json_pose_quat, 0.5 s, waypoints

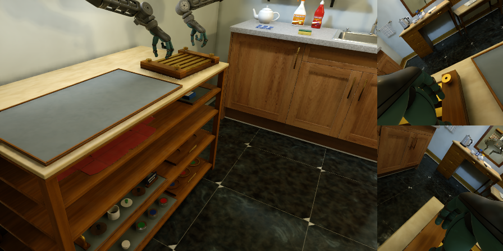R 183 -207 919, 1 1 -100, -83 -56 -1, 42, tips 15 18 124, 24 75 126, 7 75 125, -10 40 66. L 77 112 918, -1 2 -100, 80 60 0, 41, tips 15 -19 124, 24 -75 125, 6 -75 125, -10 -40 66. Base. Camera -1090 826 1295, 68 -53 -50, -59 -80 5
{"right": {"position": [0.183, -0.207, 0.919], "rotation": [0.006, -0.883, 0.470, -0.001], "gripper": 0.042, "thumb": [0.015, 0.018, 0.124], "index": [0.024, 0.075, 0.126], "middle": [0.007, 0.075, 0.125], "ring": [-0.010, 0.040, 0.066]}, "left": {"position": [0.077, 0.112, 0.918], "rotation": [0.008, -0.446, -0.895, -0.006], "gripper": 0.041, "thumb": [0.015, -0.019, 0.124], "index": [0.024, -0.075, 0.125], "middle": [0.006, -0.075, 0.125], "ring": [-0.010, -0.040, 0.066]}, "base": [0.000, 0.000, 0.000]}

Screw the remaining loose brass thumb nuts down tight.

{"right": {"position": [0.241, -0.187, 0.919], "rotation": [0.001, -0.998, 0.062, -0.005], "thumb": [0.015, 0.018, 0.125]}, "left": {"position": [0.036, 0.099, 0.918], "rotation": [0.007, -0.033, -0.999, -0.003], "gripper": 0.042, "thumb": [0.015, -0.018, 0.124]}}
